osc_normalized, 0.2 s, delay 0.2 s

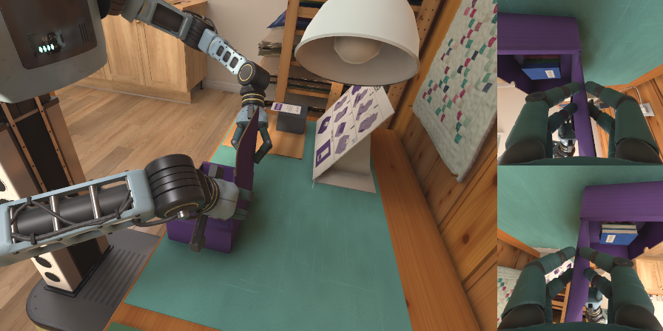R 502 -90 844, 19 68 -71, -98 14 -14, 4, tips 18 -13 129, 19 7 128, -19 13 130, -19 -14 129. L 503 84 841, 17 -69 -71, 98 11 13, 3, tips 19 13 128, 19 -6 126, -19 -11 129, -19 14 129. Base. Camera 601 -494 1246, -14 79 -59, 97 22 7

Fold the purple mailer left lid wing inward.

[-0.014, -0.116, 0.087, -0.087, -0.013, -0.011, 0.50, 0.000, -0.011, 0.004, 0.000, 0.030, 0.008, 0.000, 0.044, 0.007, 0.000, -0.035, 0.008, -0.001, 0.084, 0.039, 0.038, -0.012, 0.011, 0.67, 0.000, 0.020, 0.007, 0.000, -0.040, 0.012, 0.000, -0.040, 0.008, 0.000, 0.030, 0.005, 0.000, 0.000, 0.000]
